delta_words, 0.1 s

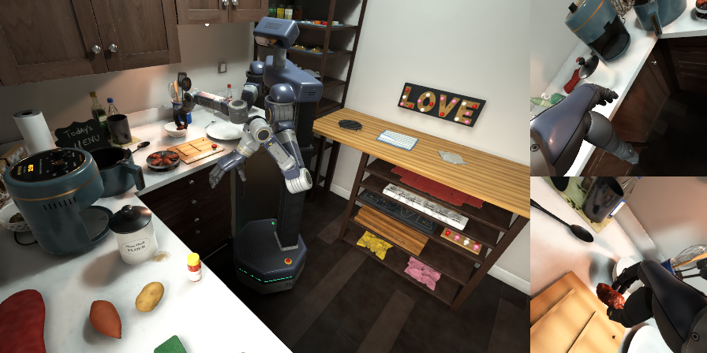R -447 673 1480, 4 99 13, -85 -4 53, 30, tips 15 22 124, 24 66 126, 6 66 125, -10 42 56, -22 42 51. L -110 608 859, 0 100 0, 97 0 25, 96, tips 15 12 123, 21 -106 124, 4 -106 125, -13 -107 122, -28 -104 102. Base. Camera 818, 3 56 83, 100 -5 0

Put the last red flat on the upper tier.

R left 20 near 54 ccw 12 close 14t501510498i499495499m500496498r500500500l501500501 L right 0 tipaway 0 B500500500
